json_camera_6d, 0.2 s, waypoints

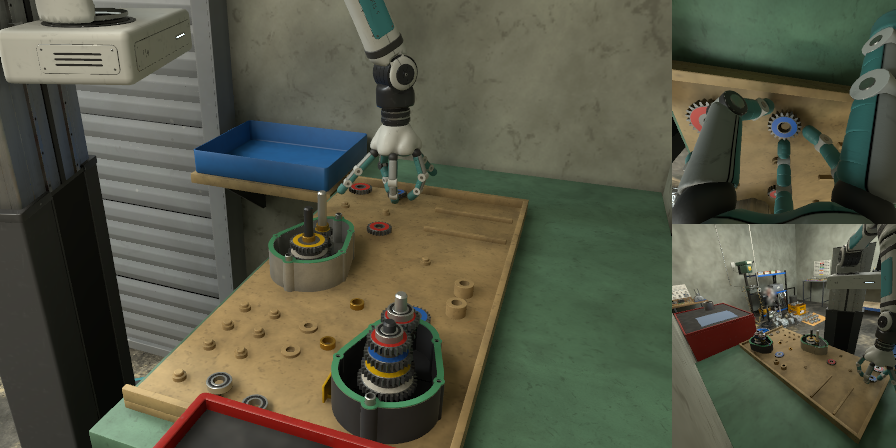R 130 -70 1300, 5 92 39, 40 34 -85, 50, tips 0 -32 146, 113 -37 129, 20 27 147, -19 27 147, -112 -36 129. Base. Camera 527, 0 -90 -43
{"arm": {"position": [0.130, -0.070, 1.300], "rotation": [0.917, -0.199, 0.347, 0.396, 0.338, -0.854], "gripper": 0.050, "thumb": [0.000, -0.032, 0.146], "index": [0.113, -0.037, 0.129], "middle": [0.020, 0.027, 0.147], "ring": [-0.019, 0.027, 0.147], "little": [-0.112, -0.036, 0.129]}, "base": [0.000, 0.000, 0.000]}

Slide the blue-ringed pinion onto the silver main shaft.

{"arm": {"position": [0.130, -0.068, 1.301], "rotation": [0.917, -0.200, 0.346, 0.396, 0.338, -0.854], "gripper": 0.050, "thumb": [0.000, -0.033, 0.147], "index": [0.112, -0.036, 0.130], "middle": [0.020, 0.027, 0.147], "ring": [-0.020, 0.027, 0.147], "little": [-0.112, -0.037, 0.129]}, "base": [0.000, 0.000, 0.000]}
